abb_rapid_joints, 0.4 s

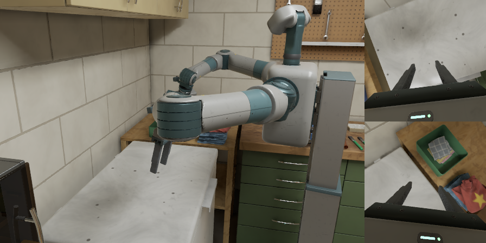R joints 99 33 -103 114 -107 93 116, 617 -196 188, 30 -27 -91, -58 -81 5, 90. L joints 105 71 -110 140 -104 78 70, 457 340 166, 24 1 -97, 0 -100 0, 68. Torso joints 765. Base. Camera -35 1243 665, 38 -87 -30, -91 -40 1
T_ROB_R: MoveAbsJ [99.3,33.3,-102.8,114.1,-106.5,92.6,116.0], vmax, fine, tool0;
T_ROB_R: g_MoveTo 90.1;
T_ROB_L: MoveAbsJ [105.4,70.9,-110.3,139.7,-104.5,77.8,70.3], vmax, fine, tool0;
T_ROB_L: g_MoveTo 68.2;
Set_torso [764.7];
Set_base [0.0,0.0,0.0];

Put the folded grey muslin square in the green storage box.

Stop;
